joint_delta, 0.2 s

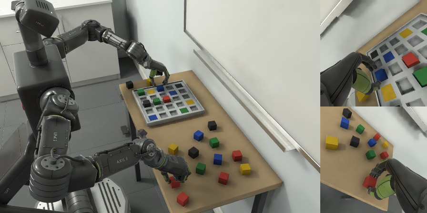R joints 56 107 -75 129 58 -40 47, 347 -436 802, 0 0 -100, 99 -12 0, 25, tips 15 27 124, 24 66 125, 6 66 125, -10 40 62, -21 39 55. L joints 86 41 -94 107 51 -70 71, 534 135 813, 0 0 -100, -100 4 0, 36, tips 15 -22 124, 23 -72 125, 6 -73 125, -10 -41 60, -21 -39 55. Torso joints 295. Base. Camera 45 -1077 1669, 30 74 -61, 92 -40 -3

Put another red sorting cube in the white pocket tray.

R515487547537519431520485t502521494i499490497m500490497r500500498l501500499 L508509501510505486515501t500500500i500500500m500501500r500501505l500499503 T501 B500500500
